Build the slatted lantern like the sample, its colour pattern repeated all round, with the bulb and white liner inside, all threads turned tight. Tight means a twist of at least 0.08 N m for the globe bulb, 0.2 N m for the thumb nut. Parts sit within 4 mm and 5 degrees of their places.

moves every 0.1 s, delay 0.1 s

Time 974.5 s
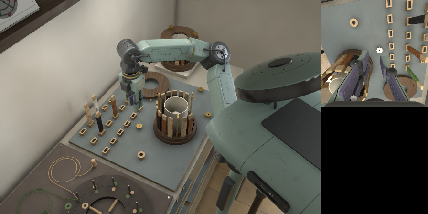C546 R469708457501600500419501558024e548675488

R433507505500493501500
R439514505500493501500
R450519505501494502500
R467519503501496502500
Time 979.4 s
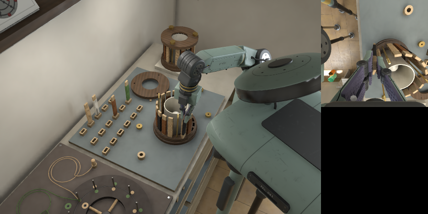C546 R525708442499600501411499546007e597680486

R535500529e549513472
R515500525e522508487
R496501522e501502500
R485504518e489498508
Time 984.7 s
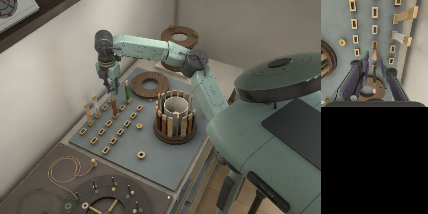C546 R445716484500600500411500546024e531683488

R500510500
R500519500
R500525500
R499522499
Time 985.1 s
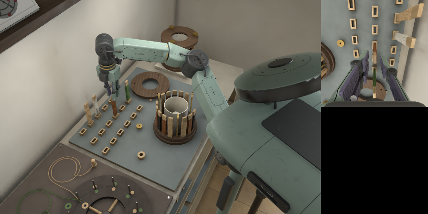C546 R445721484500600500411500546024e532684489

R500514500
hold
hold
hold
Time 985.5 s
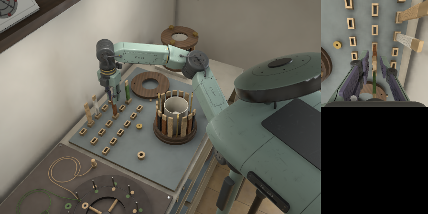C546 R445726484500600500411500546024e533687490

R500500500500500500476
hold
hold
hold
hold
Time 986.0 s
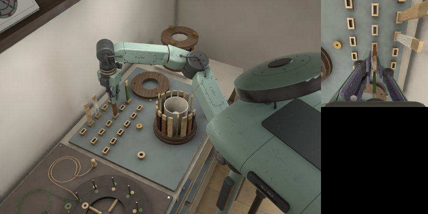C546 R445726484500600500411500546010e533686490

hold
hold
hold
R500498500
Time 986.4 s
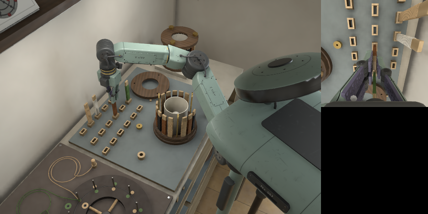C546 R445726484500600500411500546007e533687490

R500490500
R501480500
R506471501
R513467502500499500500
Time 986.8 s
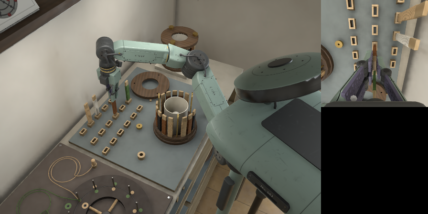C546 R445722484500600500411500546008e533685489

R529471506500498500500
R543477509500496500500
R556485512500495500500e551497511
R562491512500495499500e556502511
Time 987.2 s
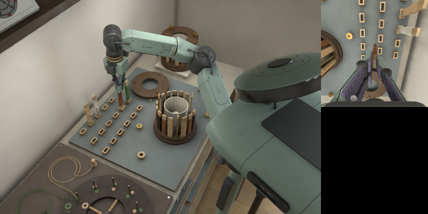C546 R456710487499600500410499544008e542679490

R566497513499495499500
R566499513499494499500
R565501513499494499500
R565501512500494499500
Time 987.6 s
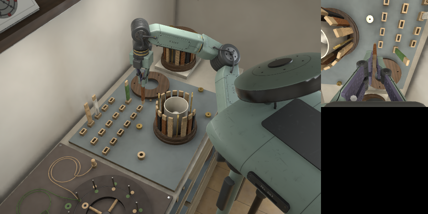C546 R482708492499600500407499537007e566681494

R565501512500494499500
R565500509500495499500e560505485
R567500502499495499500e562500476
R565500492499494499500e561497468
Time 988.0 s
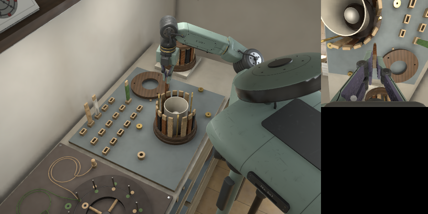C546 R508708497499600501404499529007e591685491

R561501479499494499500e557502467
R555500467500494499500e553497460
R546500454500494499500e546498461
R534500447499495499500
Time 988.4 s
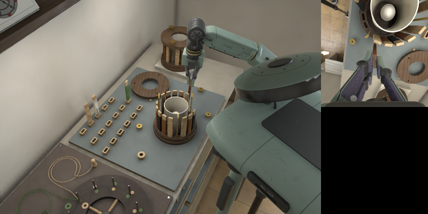C546 R533708490499600501402499521007e615685477

R520501447498495499500
R507501455498496499500
R492501468e494498505
R481502482499499500500e482500519
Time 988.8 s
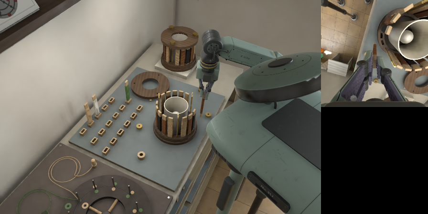C546 R543708470500600501401500515007e625684467

R477507494e480501522
R481511500
R490516501
R496519500
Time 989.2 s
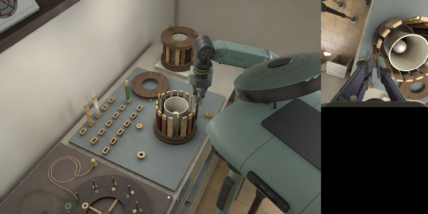C546 R535711465501600500401501514007e618684474

R500514500
hold
hold
hold
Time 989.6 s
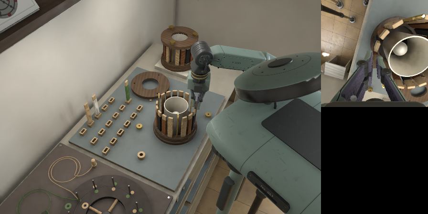C546 R535716465500600500401500514007e619686474

R499500498501500500500
R499500497502500500500
hold
hold
hold
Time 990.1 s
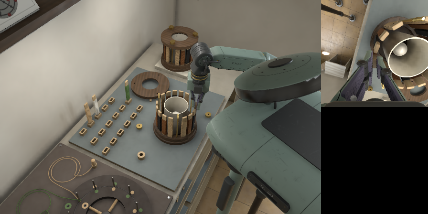C546 R534716465501600502401500514007e619685474

R500501500
R500502499
R500506499
R500509500
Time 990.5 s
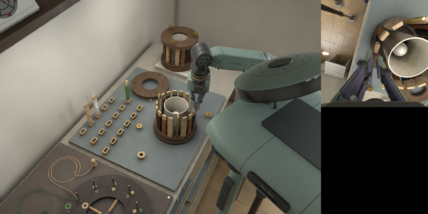C546 R534716465500600502401500514007e619685474

R500512500
R500513500
R500510499
hold
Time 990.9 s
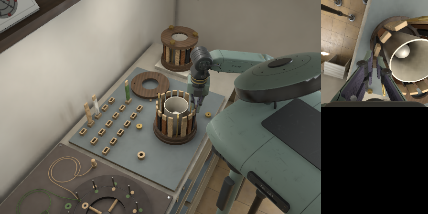C546 R534720465500600502401500514007e620687474

hold
R500506500499499500517
hold
hold
